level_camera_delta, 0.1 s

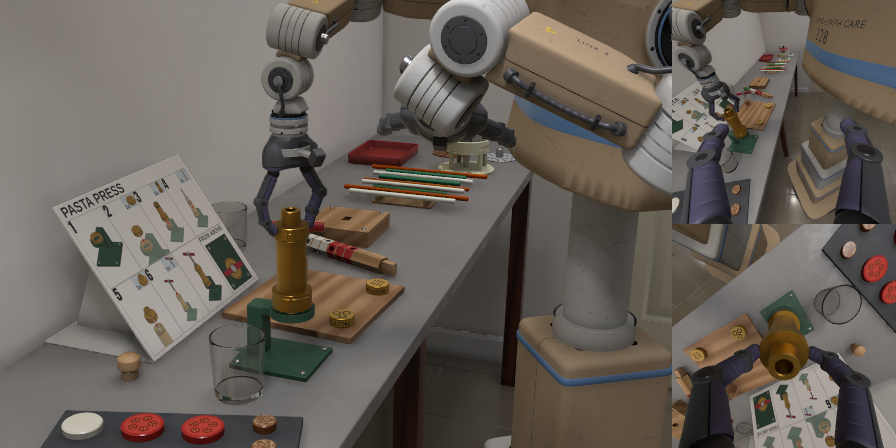R -73 440 1342, 0 100 0, -83 0 -56, 50, tips 0 -34 146, 0 33 146. L 130 224 1027, 14 38 92, 98 6 -17, 126, tips 0 75 146, 0 -74 147. Base. Camera 1583, 0 31 95, 100 0 0

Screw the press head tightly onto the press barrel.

R500500501500502500485t500515497i500478495 L500500500500500500500 B500500500
